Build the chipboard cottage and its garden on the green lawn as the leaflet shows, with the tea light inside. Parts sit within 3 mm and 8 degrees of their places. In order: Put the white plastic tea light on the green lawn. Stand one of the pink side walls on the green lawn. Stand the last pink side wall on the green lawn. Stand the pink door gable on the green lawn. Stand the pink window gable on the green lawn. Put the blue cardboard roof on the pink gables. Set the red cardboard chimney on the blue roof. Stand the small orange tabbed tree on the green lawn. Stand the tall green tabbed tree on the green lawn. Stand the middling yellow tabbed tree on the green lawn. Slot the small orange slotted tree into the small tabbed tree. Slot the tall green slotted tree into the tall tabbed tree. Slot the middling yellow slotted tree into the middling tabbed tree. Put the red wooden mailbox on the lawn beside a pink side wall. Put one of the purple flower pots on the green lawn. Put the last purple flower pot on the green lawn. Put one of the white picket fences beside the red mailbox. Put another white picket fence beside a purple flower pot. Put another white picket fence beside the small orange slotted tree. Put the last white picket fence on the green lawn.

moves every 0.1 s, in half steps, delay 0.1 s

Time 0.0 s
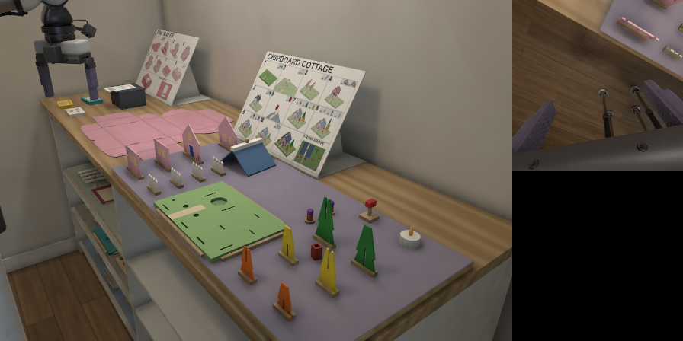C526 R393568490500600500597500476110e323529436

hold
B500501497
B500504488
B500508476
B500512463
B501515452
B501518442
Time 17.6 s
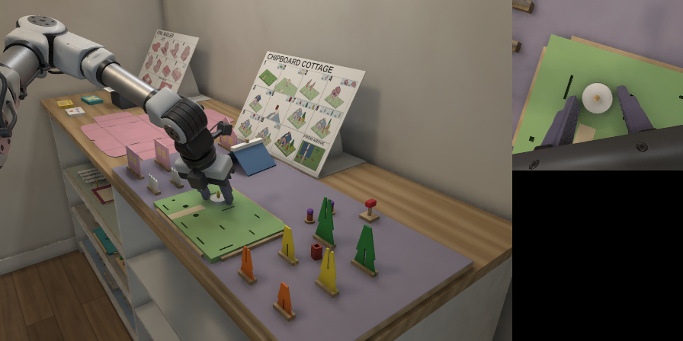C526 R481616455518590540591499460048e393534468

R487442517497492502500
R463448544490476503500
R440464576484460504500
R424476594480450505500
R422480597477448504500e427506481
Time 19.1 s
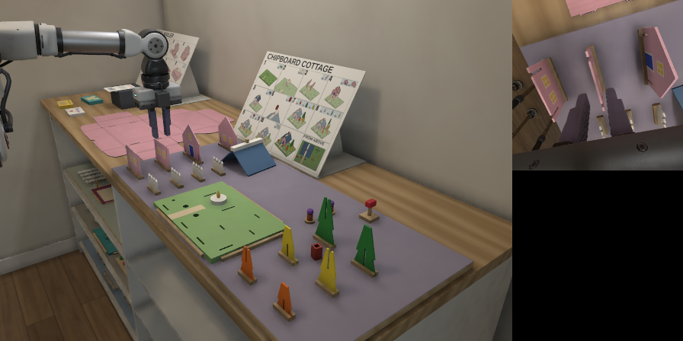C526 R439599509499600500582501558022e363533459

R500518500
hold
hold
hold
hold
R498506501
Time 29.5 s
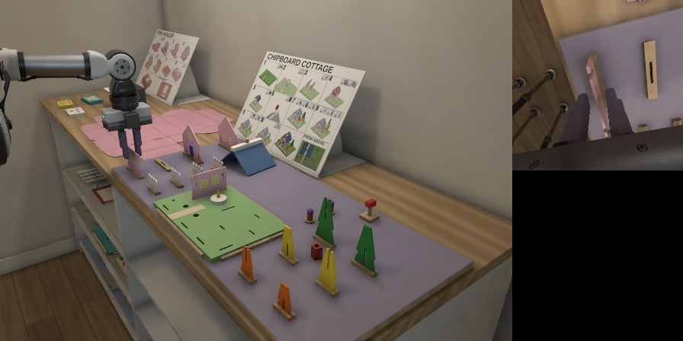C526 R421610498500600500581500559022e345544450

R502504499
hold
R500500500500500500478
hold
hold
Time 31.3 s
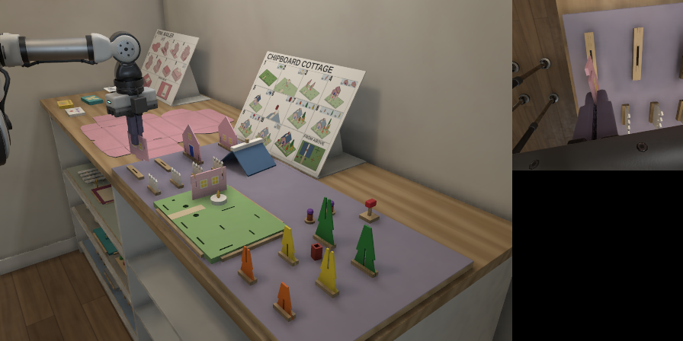C526 R430597492500600500568500573002e348538451

R584474434500440500500
R585474435500440500500
R587476434500442500500
R587474434500442500500
R584474434500440500500
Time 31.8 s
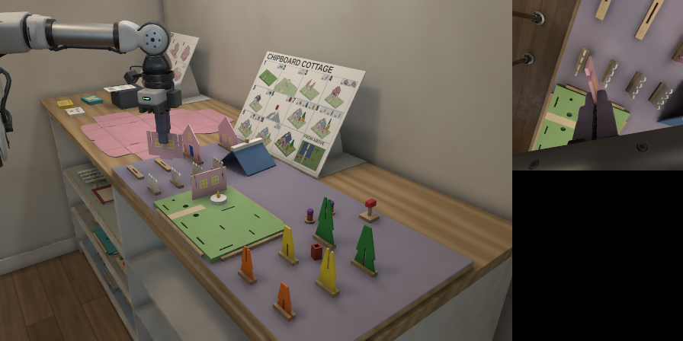C526 R451591475499600500524500597002e362528458

R585474435499440498500e576480524
R587476434499440498500e579496526
R587480434500440500500e585492523
R585490435500440500500e592498521
R582506437500442500500e590510520
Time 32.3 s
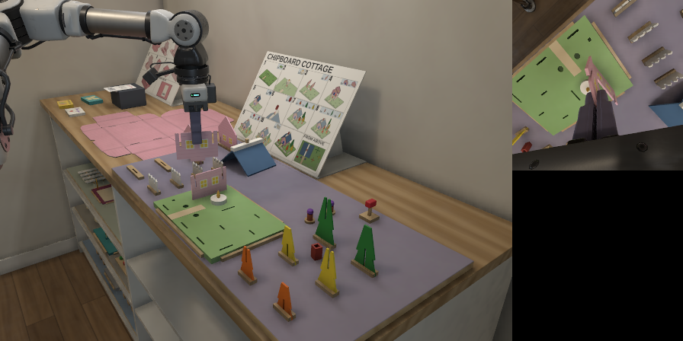C526 R472585458500600500473500596002e382523463

R567544448500454500500e575524519
R548578463500466500500e562530516
R523594480500482500500
R508588491
R499566498
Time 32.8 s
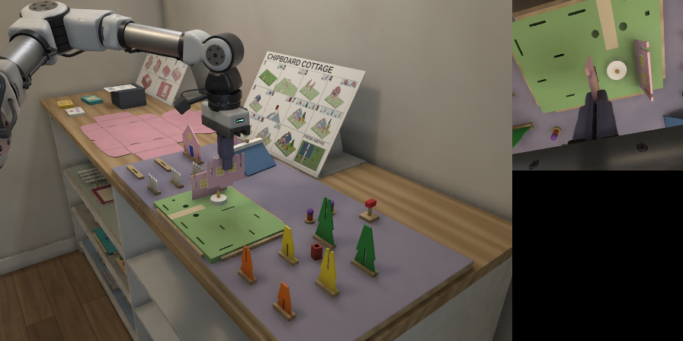C526 R487597447499600500442499581002e400528467

R500540500
R500518500
R500506500
hold
hold
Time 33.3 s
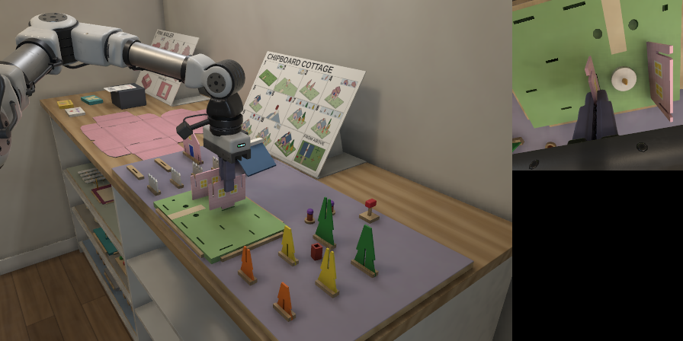C526 R487607446499600500441499581002e401533469

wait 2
R500502500
R501504502502500499500
R500506500
R500508500
R500508500
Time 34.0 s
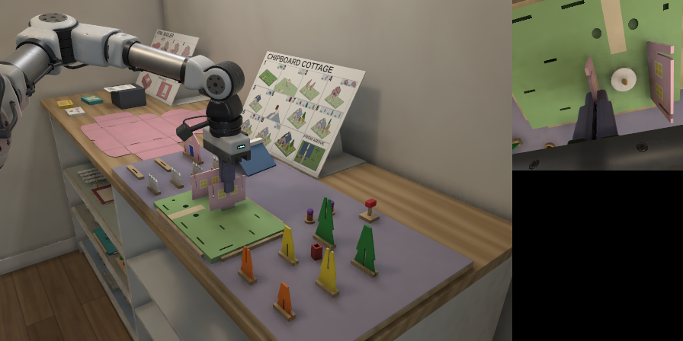C526 R487607446500600501441499581002e401533469

R500510500
R500510500
R500510500
hold
hold
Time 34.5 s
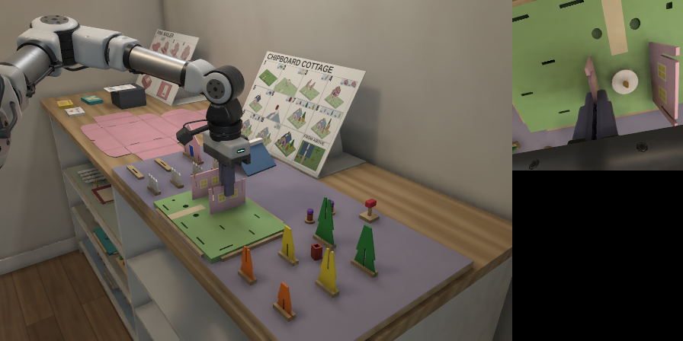C526 R487609446500600501441499581002e401534469

R500500500
hold
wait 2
R500500500500500500510
R500500500500500500506
hold
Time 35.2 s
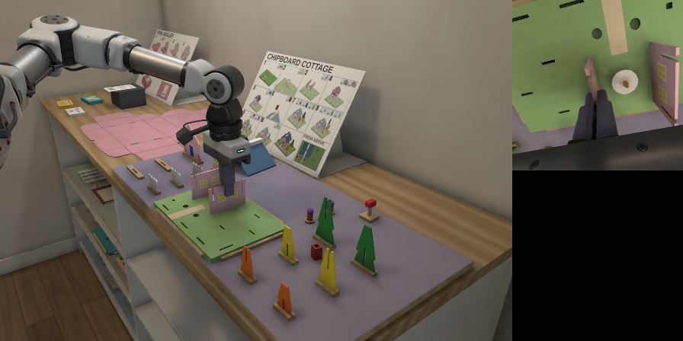C526 R487609446500600501441499581002e401534469

hold
hold
hold
hold
hold
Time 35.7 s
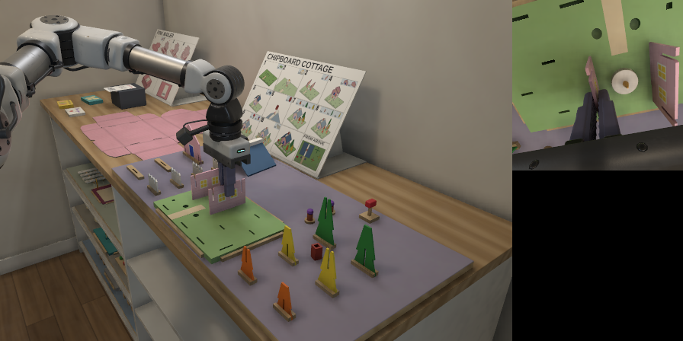C526 R487609447500600501441499581006e401534469

hold
hold
hold
hold
R500490500
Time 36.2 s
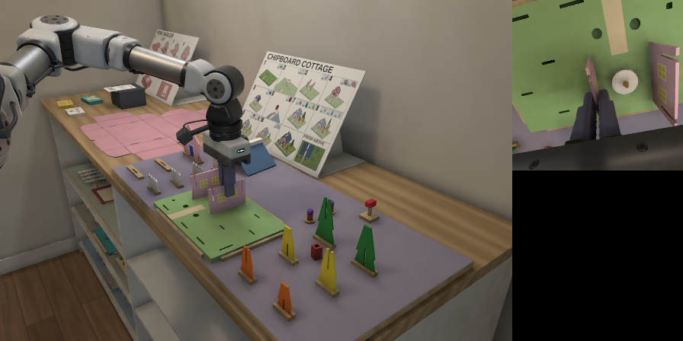C526 R487609447500600501441499581006e401534469

R500476500500500500517
R501454502
R498440508500502500500
R486442536500520500500
R471458567500540500500
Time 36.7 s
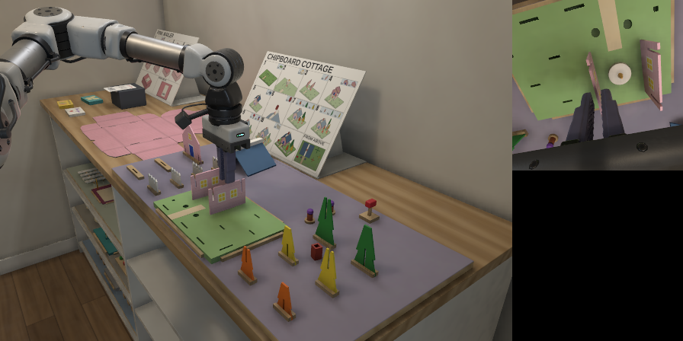C526 R487600447500600501443499582018e400530468

R462474591500554500500
R460484599500558500500
R459488602500560500500
R457488603500560500500
R456486601500560500500
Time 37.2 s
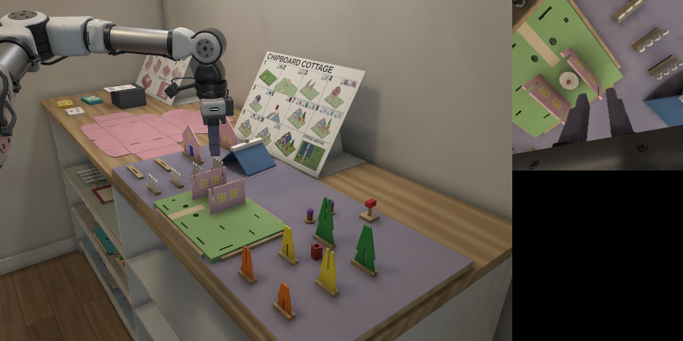C526 R478594470500600500486500599023e388532467

R458486600500562500500
R459488602500562500500
R459488602501562502500
R457486603501560502500
R458486600500560500500
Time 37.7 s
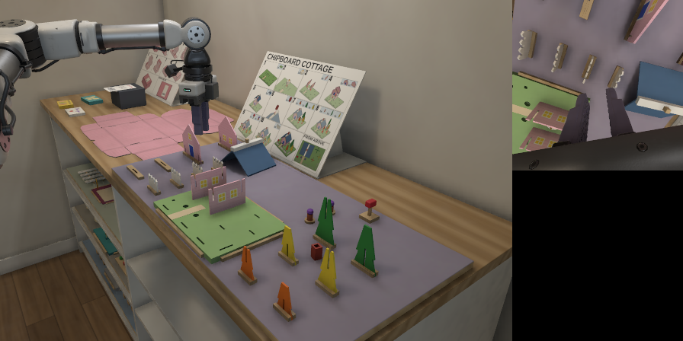C526 R467590496500600500538500593023e382535467

R458486600500562500500
R460490599502560499500
R464500587503552501500
R472512569503542501500
R485522538501526502500
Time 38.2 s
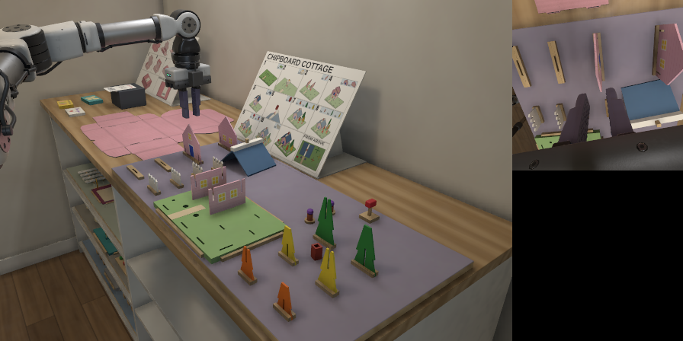C526 R458588518500600499574500567023e383538467

R495526515
R500518500
R500508500
R500500500
hold
hold
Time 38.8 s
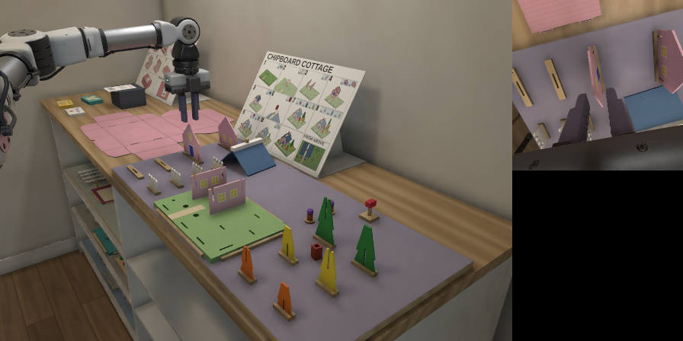C526 R456592523500600500581500559023e385540468

R500508500
R500518500
R500536500
R500544500
R500542500
